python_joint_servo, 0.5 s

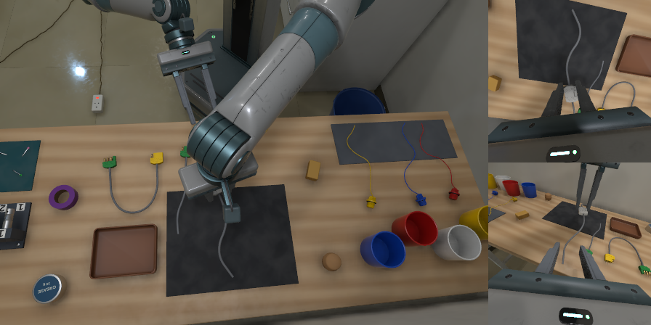R joints 75 -8 -76 95 -142 60 43, 568 374 876, 41 75 -51, 88 -48 0, 50. L joints -54 140 31 57 133 -80 61, 695 535 895, -1 -3 -100, 89 -45 0, 31. Torso joints 504. Camera 820 653 1513, -33 -18 -93, -64 76 8
right.servo_j([1.310, -0.143, -1.321, 1.658, -2.471, 1.050, 0.742])
right.gripper.move(0.050)
left.servo_j([-0.939, 2.435, 0.533, 0.994, 2.317, -1.402, 1.063])
left.gripper.move(0.031)
torso.move(0.504)

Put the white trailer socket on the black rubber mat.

right.servo_j([1.311, -0.141, -1.320, 1.664, -2.469, 1.055, 0.744])
left.servo_j([-1.099, 2.470, 0.569, 0.808, 2.343, -1.386, 0.976])
left.gripper.move(0.000)
